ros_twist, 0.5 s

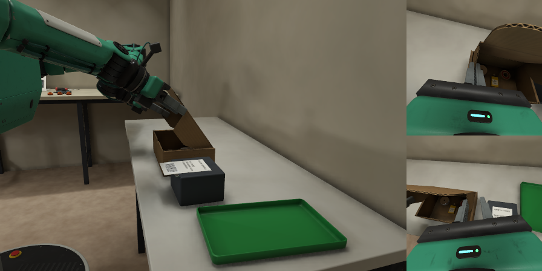R 642 -182 1020, 75 33 -58, 46 -88 9, 29. L 599 51 961, 84 18 -51, 22 -97 2, 2. Base. Camera 634 -912 1156, 10 96 -27, 99 -10 3

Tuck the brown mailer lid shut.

right_twist: {linear: {x: 0.053, y: 0.010, z: 0.107}, angular: {x: -0.30, y: 0.07, z: 0.65}}
right_gripper: {position: 0.038}
left_twist: {linear: {x: 0.000, y: -0.001, z: 0.000}, angular: {x: 0.00, y: 0.00, z: 0.00}}
left_gripper: {position: 0.000}
cmd_vel: {linear: {x: 0.000, y: 0.000}, angular: {z: 0.000}}
